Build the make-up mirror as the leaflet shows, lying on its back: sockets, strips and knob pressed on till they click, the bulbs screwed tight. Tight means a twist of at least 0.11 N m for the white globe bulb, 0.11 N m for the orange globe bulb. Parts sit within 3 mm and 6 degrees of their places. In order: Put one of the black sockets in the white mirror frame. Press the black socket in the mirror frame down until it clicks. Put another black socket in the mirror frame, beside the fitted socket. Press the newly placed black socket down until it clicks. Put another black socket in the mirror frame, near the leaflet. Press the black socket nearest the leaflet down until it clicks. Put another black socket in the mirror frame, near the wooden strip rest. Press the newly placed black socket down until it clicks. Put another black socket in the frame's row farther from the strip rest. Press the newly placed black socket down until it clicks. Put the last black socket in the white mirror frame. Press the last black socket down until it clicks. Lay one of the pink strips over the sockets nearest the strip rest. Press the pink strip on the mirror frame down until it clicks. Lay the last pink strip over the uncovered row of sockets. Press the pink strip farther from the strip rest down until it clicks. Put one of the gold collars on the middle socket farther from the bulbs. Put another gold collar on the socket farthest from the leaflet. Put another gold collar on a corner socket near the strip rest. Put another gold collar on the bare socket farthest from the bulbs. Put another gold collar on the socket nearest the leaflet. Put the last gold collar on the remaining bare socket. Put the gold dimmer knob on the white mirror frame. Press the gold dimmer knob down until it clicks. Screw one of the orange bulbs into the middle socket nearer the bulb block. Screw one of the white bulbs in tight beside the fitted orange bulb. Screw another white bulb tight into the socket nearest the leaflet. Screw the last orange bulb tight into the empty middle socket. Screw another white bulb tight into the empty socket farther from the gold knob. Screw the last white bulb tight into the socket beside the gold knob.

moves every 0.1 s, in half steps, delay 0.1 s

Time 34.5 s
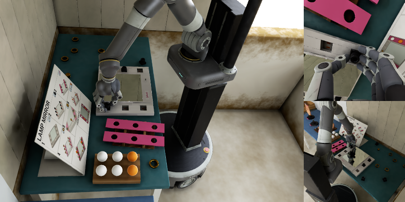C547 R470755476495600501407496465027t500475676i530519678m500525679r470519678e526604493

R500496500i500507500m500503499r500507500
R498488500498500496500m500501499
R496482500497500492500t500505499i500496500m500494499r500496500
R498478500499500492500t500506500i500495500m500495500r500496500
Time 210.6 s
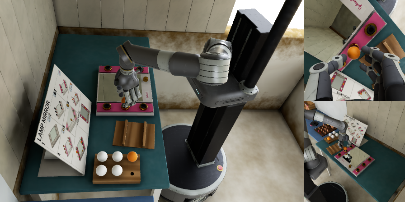C547 R492741475499600500570500429054t500465675i530530677m500542679r470530677e566636420

R483496429500414498500m500495500
R481498427500410500500
R481498427500410500500r500501500
R481498425500410500500
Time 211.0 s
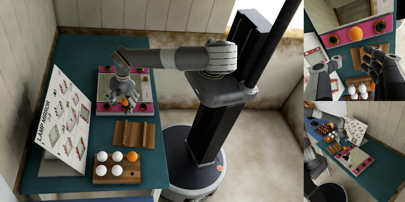C547 R488738460500600500599500486050t500463676i530535678m500535678r470534678e570628424

R481498427498412500500
R483498427498412500500
R483498427498410500500
R483498425500410500500
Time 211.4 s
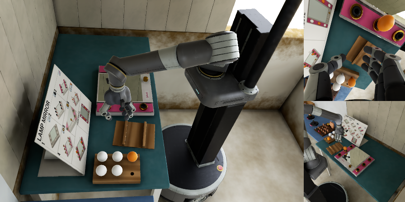C547 R484738443501600500585499553049t500463676i530535678m500535678r470535678e570622428

R483498425500412502500
R483498425498410502500
R481498427498410500500
R481498427498412500500
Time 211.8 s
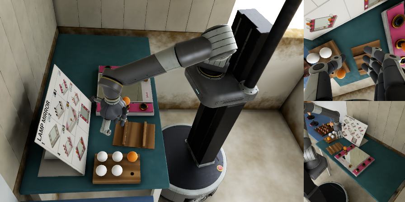C547 R481738426500600501530499595049t500463676i530535678m500535678r470535678e566619431

R483498427498412500500
R483498427500410500500
R483502431500416500500
R484508437498424500500
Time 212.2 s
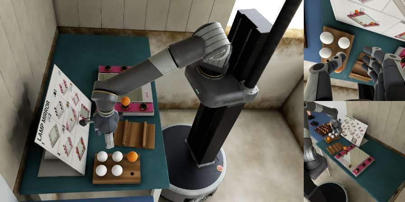C547 R477737409500600501461499592049t500463676i530535678m500535678r470535678e560621433

R488514454498446500500
R495524480498474500500
R500522496
R500510500
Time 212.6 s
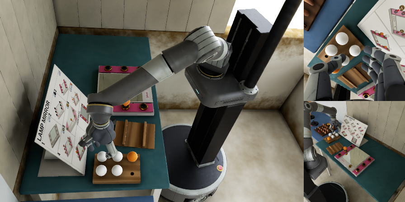C547 R474741399500600501427500569049t500463676i530535678m500535678r470535678e554625433

hold
hold
R502500500500500500500
hold
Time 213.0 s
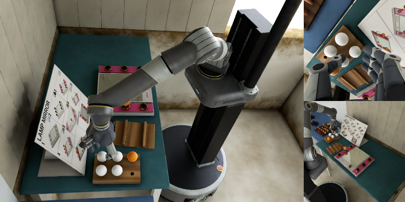C547 R474742399500600500427500569049t500463676i530535678m500535678r470535678e554625433

hold
hold
R500510500
R498520498
R498536498e495522486
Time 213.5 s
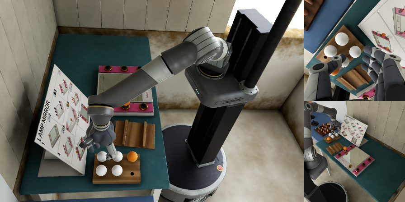C547 R474743399500600500427500568049t500463676i530535678m500535678r470535678e554626433

R498544498m500499500
R500538498t500504499i500499500m500498499r500499500
R500524500t500503500i500497500m500496500r500497500
R500510500t500505500i500496500m500495500r500496500
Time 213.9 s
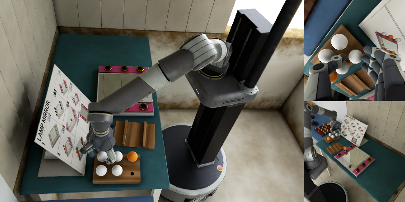C547 R474751398500600500427500568048t500463676i530535678m500535678r470535678e552631430

R500504500t500504500i500496500m500495500r500496500
Rt500504500i500496500m500496500r500496500
Rt500500501i500501500m500499500r500501500
Rt500504499i500499500m500497499r500499500
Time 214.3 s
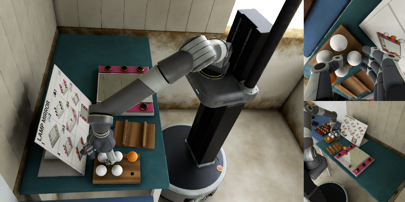C547 R474753398500600500427500568041t500467676i530530678m500531678r470530678e552631430

Rt500508498i500498500m500495499r500498500
R500498502t500512496i500495499m500493498r500495499
R500486502
R500472502500498500500t500510497i500496499m500490498r500496499
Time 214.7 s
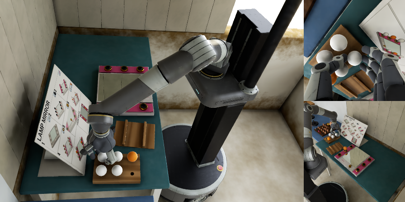C547 R474753398500600500427500569039t500469675i530528677m500531678r470528678e552631430

R502454508500482500500t500509498
R509446516500462500500m500488498
R513462528500436500500m500487497
R517484533500416500500i500499500r500499500
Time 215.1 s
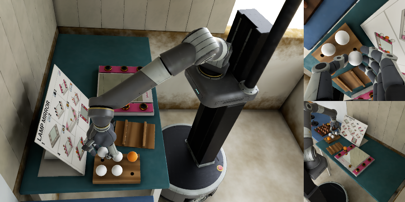C547 R475744400500600500418500557039t500471675i530525677m500533679r470525677e553624434

R519496537500408500500
R519496537502406500500
R519496537502406498500
R519496537500406498500
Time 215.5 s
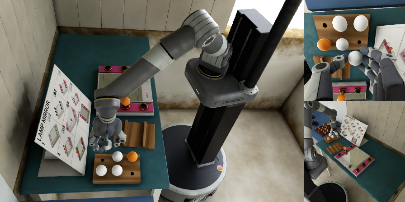C547 R479741408499600500400499491039t500471675i530524677m500533679r470524677e552615444

R519498539500406500500
R519496539500406500500e495474540
R519496537502408498500
R519496537502408498500
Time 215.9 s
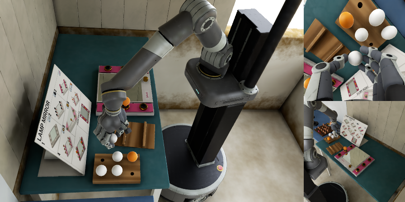C547 R483741417499600499432499427039t500471675i530524677m500533679r470524677e550608454

R519496539500406500500
R519496539500406500500
R519496537500408500500
R519498537500408500500
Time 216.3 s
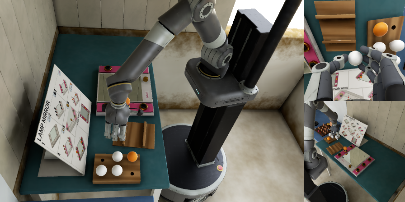C547 R488740425499600500498500400039t500471675i530524677m500533679r470524677e548603465

R520498541502406498500
R522496543502406500500
R526496547500406500500
R530494557500408498500
